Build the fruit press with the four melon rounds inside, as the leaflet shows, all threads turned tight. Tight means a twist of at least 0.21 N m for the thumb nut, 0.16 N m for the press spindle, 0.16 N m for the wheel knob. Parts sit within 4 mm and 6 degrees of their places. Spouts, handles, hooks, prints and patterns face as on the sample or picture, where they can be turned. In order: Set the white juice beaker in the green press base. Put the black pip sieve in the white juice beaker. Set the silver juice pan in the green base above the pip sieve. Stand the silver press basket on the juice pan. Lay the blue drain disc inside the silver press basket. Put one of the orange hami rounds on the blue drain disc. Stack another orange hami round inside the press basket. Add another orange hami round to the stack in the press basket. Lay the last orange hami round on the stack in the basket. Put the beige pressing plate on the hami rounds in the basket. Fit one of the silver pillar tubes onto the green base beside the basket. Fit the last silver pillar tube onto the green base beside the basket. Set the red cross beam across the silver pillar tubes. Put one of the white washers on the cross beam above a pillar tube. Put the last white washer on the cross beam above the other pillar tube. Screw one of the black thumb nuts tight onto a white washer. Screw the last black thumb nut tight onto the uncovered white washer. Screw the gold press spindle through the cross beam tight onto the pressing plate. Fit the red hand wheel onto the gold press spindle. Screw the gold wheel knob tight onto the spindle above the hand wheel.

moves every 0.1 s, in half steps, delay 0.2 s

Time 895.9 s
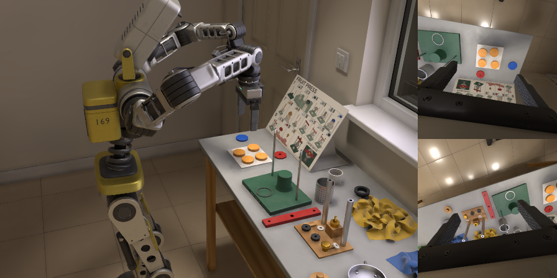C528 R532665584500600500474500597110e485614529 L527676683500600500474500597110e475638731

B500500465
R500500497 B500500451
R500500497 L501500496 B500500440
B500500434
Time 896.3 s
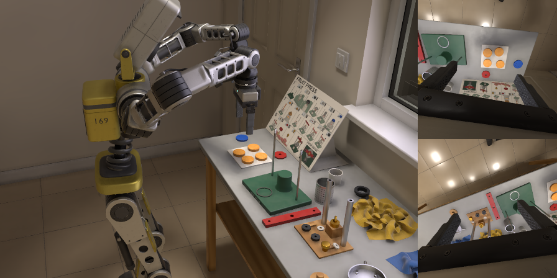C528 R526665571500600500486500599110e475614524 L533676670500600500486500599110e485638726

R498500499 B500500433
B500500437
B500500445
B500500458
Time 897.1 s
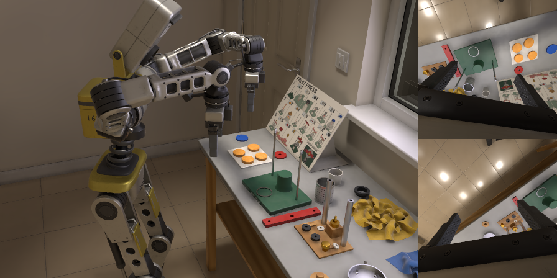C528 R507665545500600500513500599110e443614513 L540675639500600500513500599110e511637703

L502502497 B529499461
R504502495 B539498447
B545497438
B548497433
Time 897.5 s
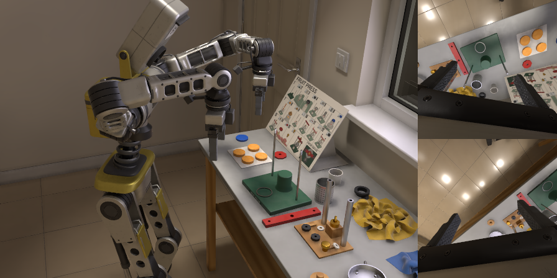C528 R510665533500600500526500597110e442614510 L555676622500600500526500597110e530638692

B548497433
B545498437
B538498446
B529498459
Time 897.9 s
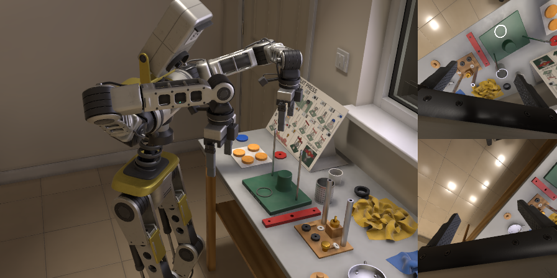C528 R510665515500600500543500591110e438614504 L570676595500600500542500591110e561638664

B518499475
L498498503 B507500490
R499498504
L499498504
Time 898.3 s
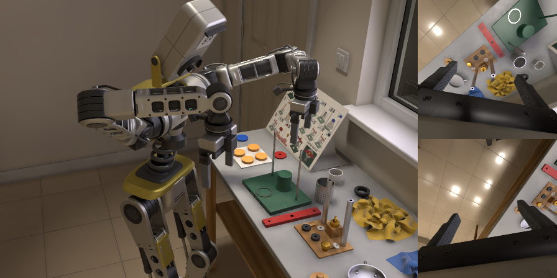C528 R509665506500600500550500586110e437614502 L575676580500600500550500587110e573638651

hold
hold
hold
hold
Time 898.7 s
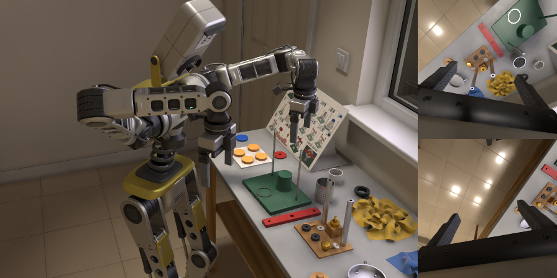C528 R509665507500600500550500587110e437614502 L575676581500600500550500587110e572638651

R498500496500512500500 L511504513500492500466
R496502492500528500500 L523512526500484500500
R492518487500544500500 L533528543500478500500
R485538479500556500500 L543546556500474500500
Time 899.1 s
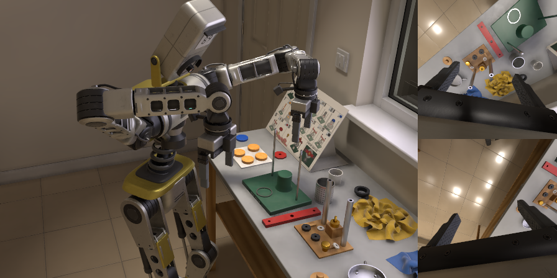C528 R508665506500600500559500581110e436614502 L577677584500600500545500590076e573638654

R481554472500564500500 L550558561500472500500
R482564467500570500500 L552562565500472500500
R482568470500566500500 L552564565500472500500
R483564473500558500500 L552566565500472500500
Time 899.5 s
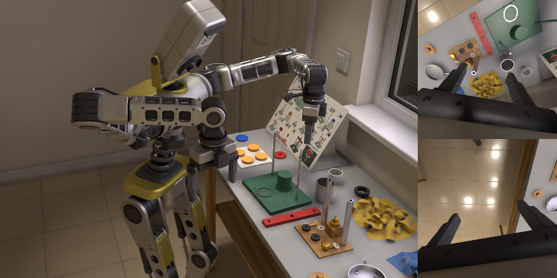C528 R504678499500600500592500539110e433617501 L589690599500600500523500597076e574645667

R488548479500544500500 L550566563500474500500
R491532486500530500500 L550566563500474500500e491522543
R495516494500516500500 L552566562500472500500
L550566561501472498500
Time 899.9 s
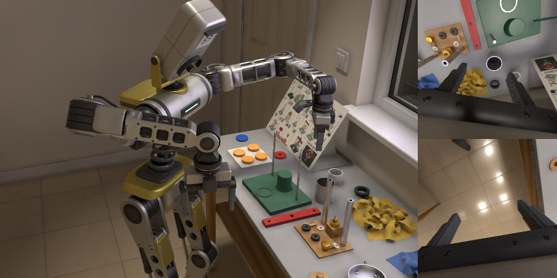C528 R502688496500600501599500512110e431620499 L599703611499600500505500600076e572652678

L549568562501474498500
L550568563500474500500
L550568561500474500500
L548570559500474500500
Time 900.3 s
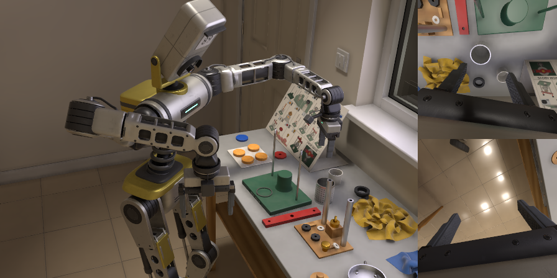C528 R502688495500600501600500509110e431620499 L610718625500600500484500599076e570658685

L547572558500472500500
L545572557501472498500
L543572553500474497500
L537568544498476499500
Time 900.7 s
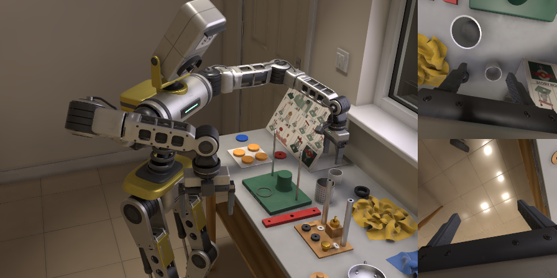C528 R502688495500600501600500510110e431620499 L620734638499600500464500593076e570664687

L525556530500482500500
L514540515501488498500
L505520506501494498500
hold
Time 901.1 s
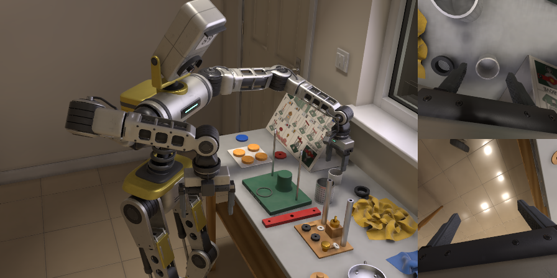C528 R502688495500600501600500510110e431620499 L626747646500600500450500587076e570669685

hold
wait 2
L503512502
L506526505
L506538505
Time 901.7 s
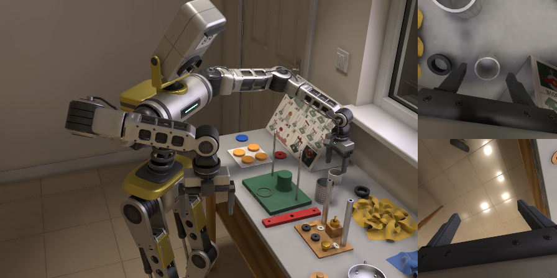C528 R502688495500600501600500510110e431620499 L626748646500600500450500587076e570670685

L505540504
L502536501
L500526500
L500514500
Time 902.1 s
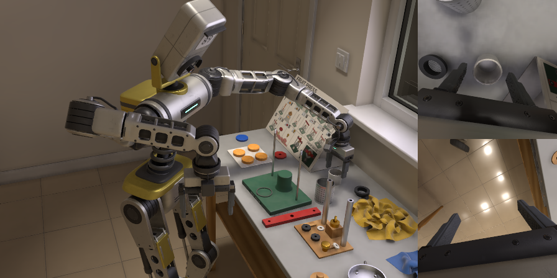C528 R502688495500600501600500510110e431620499 L628756647500600500450500587076e571674682

hold
hold
L500500500500500500477
hold
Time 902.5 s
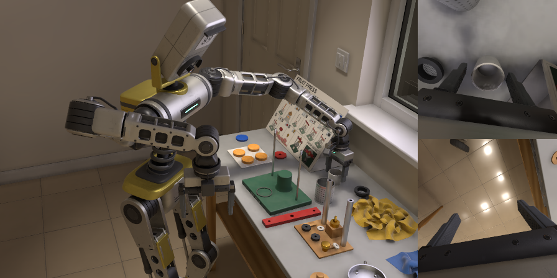C528 R502688495500600501600500510110e431620499 L627758647500600500450500587076e571675681

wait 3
L500500500500500500497
hold
hold
L500480500
L496458499500504500500e498472516
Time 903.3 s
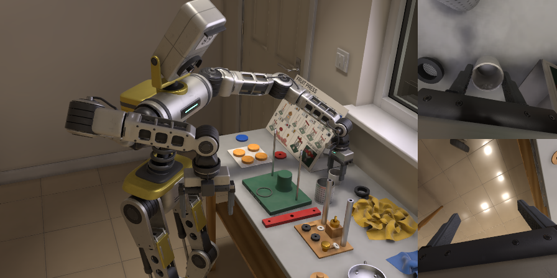C528 R502688495500600501600500510110e431620499 L628758647500600500450500587054e571675681

L480434493500510500500
L461424486500516500500
L438432477500518500500
L418446470500518500500
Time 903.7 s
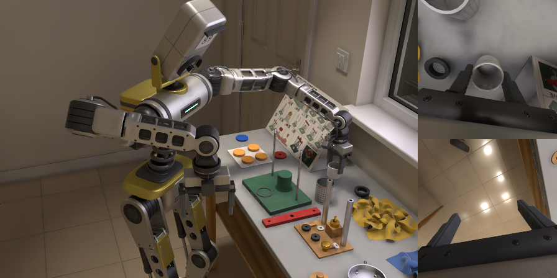C528 R502688495500600501600500510110e431620499 L623746645501600500456500590054e569668687

L407458468499516502500
L404464465499516502500
L402466464500518500500
L402466464502518501500
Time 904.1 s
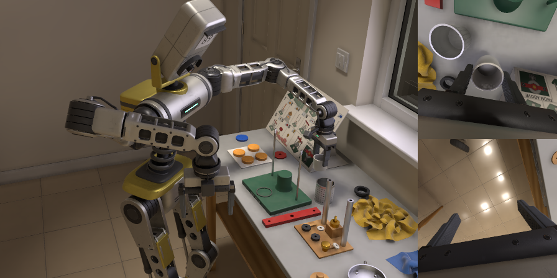C528 R502688495500600501600500510110e431620499 L604735638501600500468501595054e564663697

L404466465500516503500
L405466464499516502500
L404468465499516502500e505488494
L404470465502516501500e512488487
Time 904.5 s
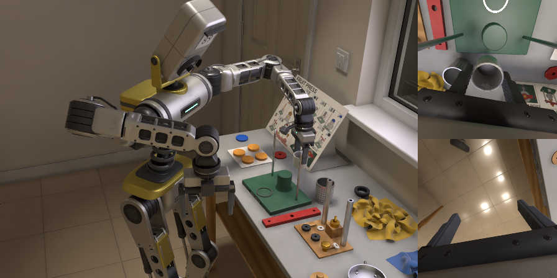C528 R502688495500600501600500510110e431620499 L583728630501600500481500598054e563662699

L407478465500518500500e514494478
L415494468499520502500e517500470
L438528477500520503500e517508470
L461562486500518503500e514522471
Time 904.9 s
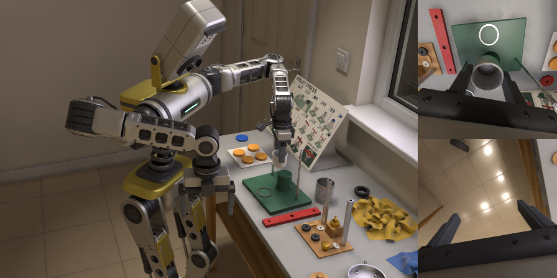C528 R501688495500600501600500510110e431620499 L561724622501600500497500600054e566660695

L481584492500516500500e511530478
L494588498500516500500
L500572500500512500500
L500548500498508499500
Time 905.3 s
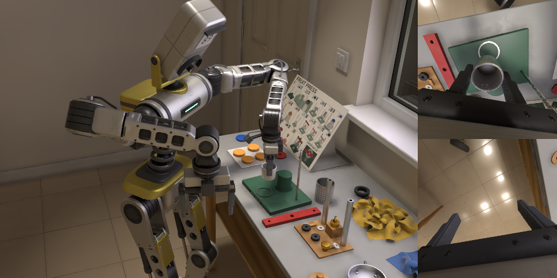C528 R502688495500600500600500510110e431620499 L557742621500600501509499600054e568666689

L500522500
hold
hold
L490516503
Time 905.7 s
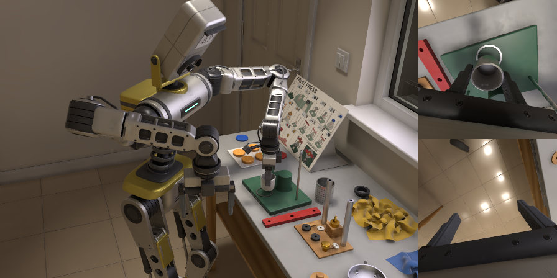C528 R502688495500600501600500510110e431620499 L557746621501600500512500599054e568669689

L482532504
L485534504
L496526502
L500514500
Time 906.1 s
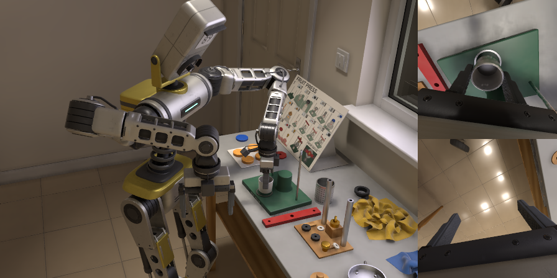C528 R502688495500600501600500510110e431620499 L554752622501600500511500599054e568672688

hold
hold
L498502499500500503513
hold
L498502499500500500500
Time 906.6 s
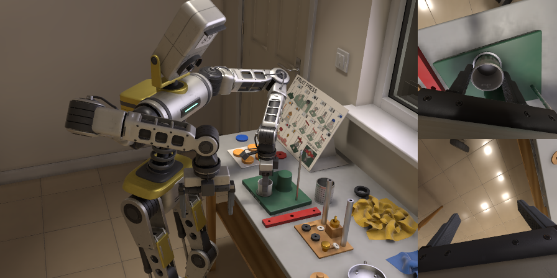C528 R502688495500600501600500510110e431620499 L555753622501600500511500599054e568672688

hold
hold
hold
L500480500
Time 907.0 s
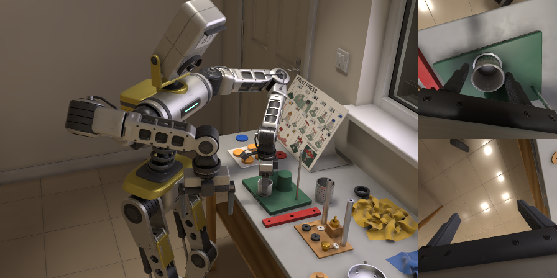C528 R502688495500600501600500510110e431620499 L554754622501600500511500599067e568673687

L500462500
L500464500500490500500
L502476501500476500508
L502482501500456500500
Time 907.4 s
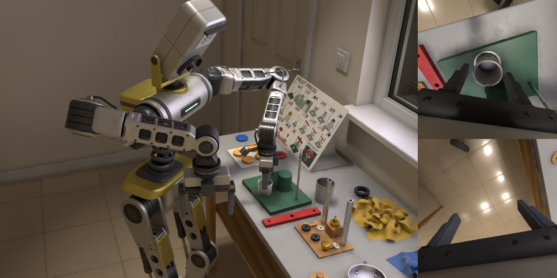C528 R501688495500600501600500510110e431620499 L554748622501600500508500600067e568670689

L500484500500436500500
L498484499500422500500e500496503
L500484500500416500500e500494503
L500484500499416502500
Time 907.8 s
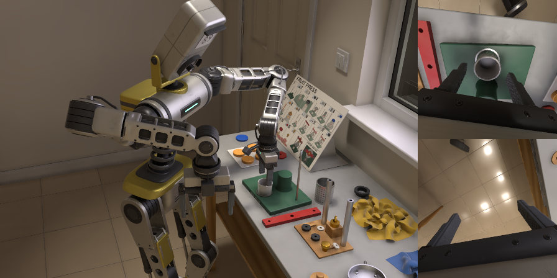C528 R502688495500600501600500510110e431620499 L554743622501600500457500590075e568670690

L500484500499416502500
L500484500500416500500
L500482500500414500500
L500482500500414500500
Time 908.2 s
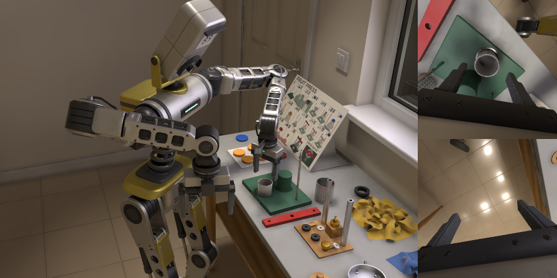C528 R502688495500600501600500510110e431620499 L554740622500600500411500546075e567670691

L500484500500416500500
L500484500500416500500e500494500
L500484500500416500500e500492503
L500484500500418500500e500494500
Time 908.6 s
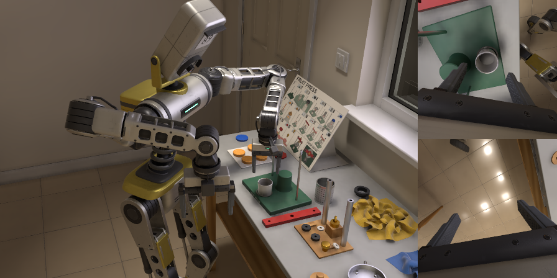C528 R502688495500600501600500510110e431620499 L554736622500600500400500491075e567670692

L500486500500424500500
L500488500500442500500
L500492500500462500500
L500498500500480500500
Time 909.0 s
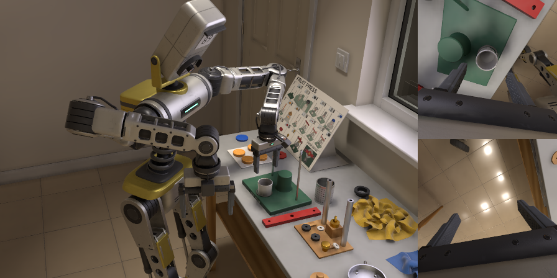C528 R502688495500600501600500510110e431620499 L554733622500600500420500441075e567669692

hold
L500500500
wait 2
B500500492
B500500478
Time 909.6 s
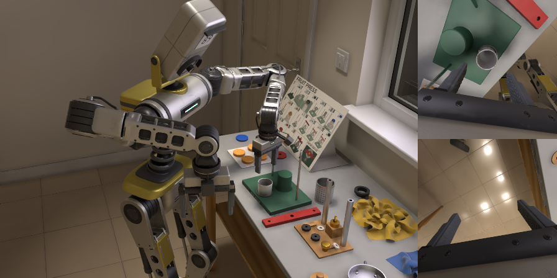C528 R502688495500600501600500510110e431620499 L554733622500600500425500434075e566669692

R498500499 B500500462
B500500449
R497500500 L498500499 B500500439
R497500500 B500500433
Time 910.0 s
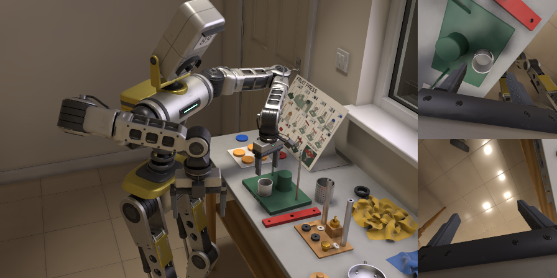C528 R489688492500600500600500499110e419620503 L555733612500600500418500442075e574669681

L498500499500502500500 B500500431
B500500432
B500500438
B500500448
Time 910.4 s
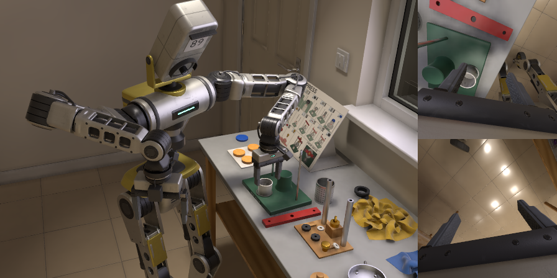C528 R466688489500600500598500481110e396620515 L552733595500600500409500459075e586669656

L502500501 B500500460
R503500500 B500500474
B500500489
R503500500 L502500501500498500500
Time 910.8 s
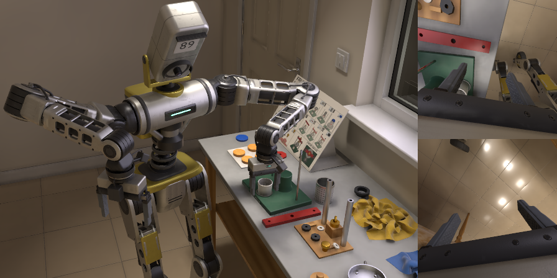C528 R447688490501600500594500467110e384620525 L549733582500600500404500473075e590669640

hold
hold
hold
L517490500504486501500
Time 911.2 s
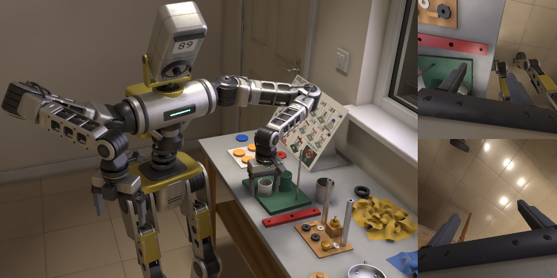C528 R447688491500600500594500466110e384620525 L549733582500600500404500473075e590669640

L537478500507470500500
L560466499511452498500
L578456502517436497500
L588452504518428496500
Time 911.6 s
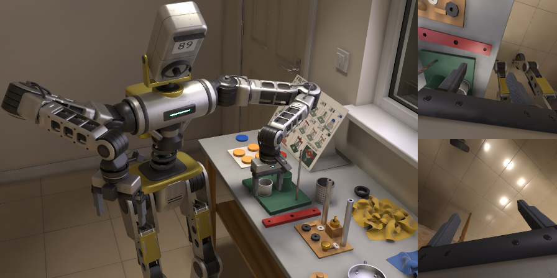C528 R446688491500600500594500466110e384620525 L556728582500600505412502453075e590667642

L592450509517424493500
L593450515514424491500
L590450518511426488500
L590450523507428487500
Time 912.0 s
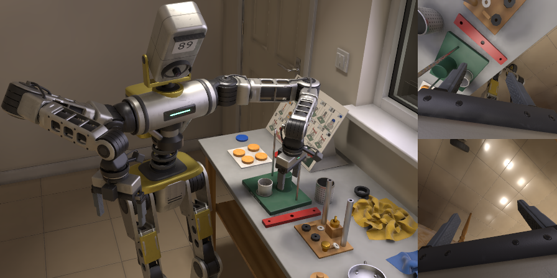C528 R446688490500600500594500466110e384620525 L576717584497598517452514413075e590663645

L590454525502426487500
L591470534501424486500
L592488539499422487500
L586518545497424488500
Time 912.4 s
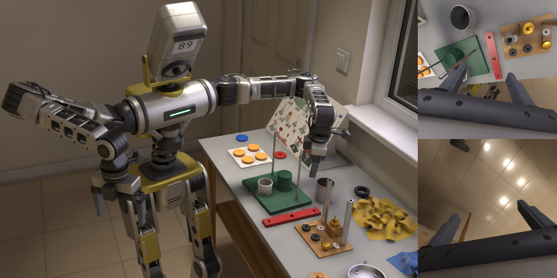C528 R446688490500600500594500466110e384620525 L596708590496598518508518402075e589661651

L580544546497428488500
L574560544498432489500e494504525
L567570541500436490500e496504516
L562574540501438491500
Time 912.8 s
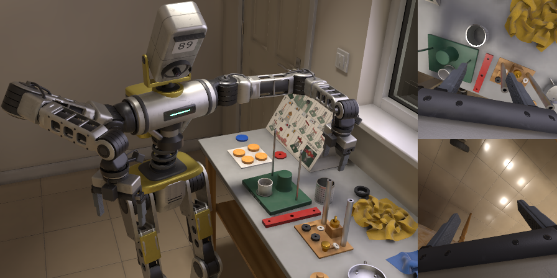C528 R446688491500600500594500466110e384620525 L614716600495599514561514422075e587662658

L561576539501438491500
L561576542500438490500
L562574544497438488500
L562570547494438488500
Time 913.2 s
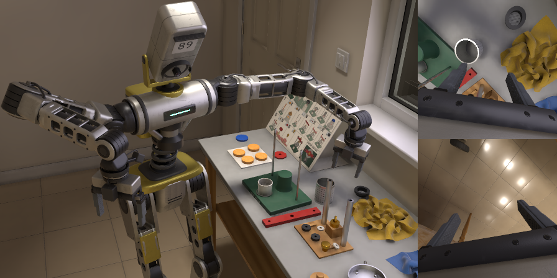C528 R446688491500600500594500466110e384620525 L626730608495599513588510454075e587664658

L562566547490438490500
L561562549489442492500
L556554545490448493500
L544540534491462496500
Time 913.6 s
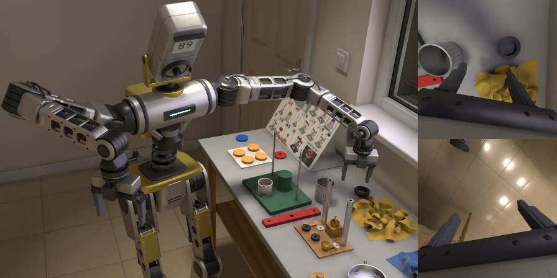C528 R446688490500600500594500466110e384620525 L640746618498600505600502500075e587668657

L531526522494476498500
L515512511498488499500
L504504501
hold
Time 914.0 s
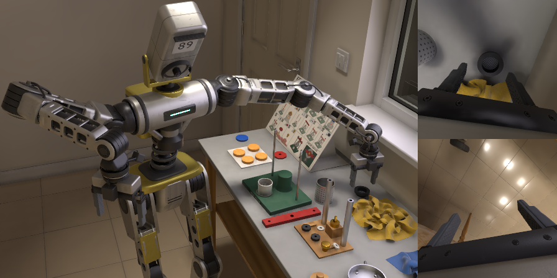C528 R446688491500600500594500466110e384620525 L648754625499600500597501526075e588672653

hold
L499516502
L500532503
L499538502
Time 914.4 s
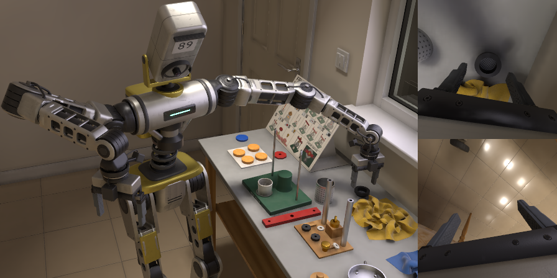C528 R446688491500600500594500466110e384620525 L649754625500600500597500526075e588673652

L500534500
L500520500
hold
hold
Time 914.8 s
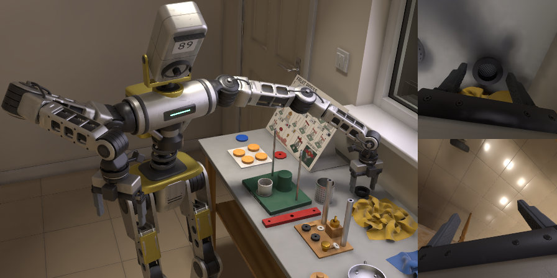C528 R446688491500600500594500466110e384620525 L649762626500600500597500526075e588677649

hold
L500500500500500500476
hold
hold
hold
